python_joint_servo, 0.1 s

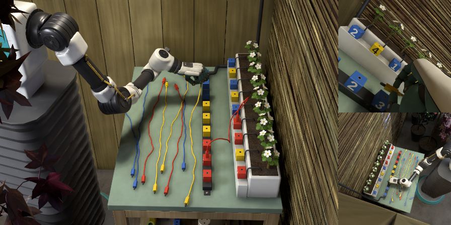R joints 7 22 77 -38 -68 80, 441 -539 91, 9 -39 -91, 32 -86 40, 1, tips 18 35 106, 19 57 108, 7 45 63, -10 43 55, -22 42 50. Torso joints 439. Base. Camera -1042 -934 1242, 71 27 -65, 32 -95 -4
arm.servo_j([0.115, 0.391, 1.351, -0.668, -1.181, 1.398])
arm.gripper.move(0.001)
arm.move_thumb(0.018, 0.035, 0.106)
arm.move_index(0.019, 0.057, 0.108)
arm.move_middle(0.007, 0.045, 0.063)
arm.move_ring(-0.010, 0.043, 0.055)
arm.move_little(-0.022, 0.042, 0.050)
torso.move(0.439)
base.move(0.000, 0.000, 0.000)

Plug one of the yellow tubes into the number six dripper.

arm.servo_j([0.089, 0.439, 1.349, -0.718, -1.145, 1.189])
arm.gripper.move(0.000)
arm.move_thumb(0.020, 0.048, 0.100)
arm.move_index(0.021, 0.043, 0.099)
arm.move_middle(0.007, 0.045, 0.062)
